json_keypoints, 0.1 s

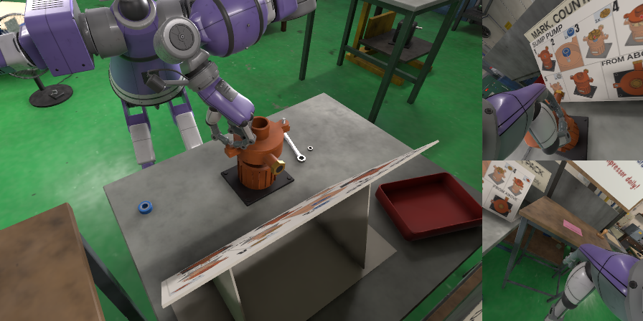R 420 -434 217, 0 0 -100, 100 0 0, 96, tips 15 -12 123, 21 106 124, 4 106 125, -13 107 122. L 535 104 141, 0 -1 -100, -68 -73 1, 2, tips 18 -34 106, 18 -58 108, 7 -44 64, -10 -41 57. Base. Camera 959 -34 550, -66 24 -71, 36 93 -2
{"right": {"points": [419.6, -433.6, 337.0, 361.6, -433.8, 217.0, 477.6, -433.9, 217.0], "thumb": [14.9, -12.0, 123.1], "index": [21.1, 105.6, 124.2], "middle": [3.9, 106.3, 125.3], "ring": [-12.6, 106.7, 121.6]}, "left": {"points": [534.8, 105.9, 260.9, 527.1, 96.4, 141.0, 541.9, 112.4, 140.8], "thumb": [18.0, -34.2, 105.6], "index": [18.3, -58.2, 107.8], "middle": [6.6, -43.8, 64.3], "ring": [-9.7, -41.2, 57.3]}, "base": [0.0, 0.0, 0.000]}

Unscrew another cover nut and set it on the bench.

{"right": {"points": [419.6, -433.7, 336.9, 361.5, -433.8, 216.9, 477.5, -433.8, 216.9]}, "left": {"points": [532.8, 103.7, 260.4, 530.0, 93.9, 140.5, 535.9, 113.0, 140.4], "thumb": [18.2, -38.8, 103.5], "index": [19.3, -52.8, 105.3], "middle": [6.6, -44.2, 63.2], "ring": [-9.7, -41.7, 56.8]}, "base": [-0.1, 0.0, 0.000]}
